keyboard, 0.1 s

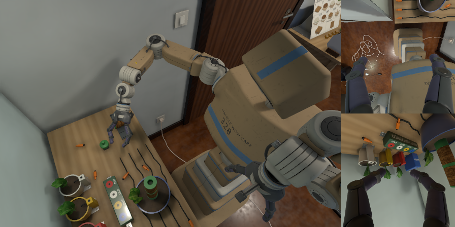R -208 788 380, -14 63 -76, 90 -24 -37, 51, tips 0 -34 146, 0 33 146. L 229 546 120, 0 100 0, -52 0 85, 126, tips 0 75 146, 0 -74 147. Base. Camera 1003, 3 82 57, 100 -4 0

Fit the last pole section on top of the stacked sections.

R> a9 f6 w15 i3 e2 l1
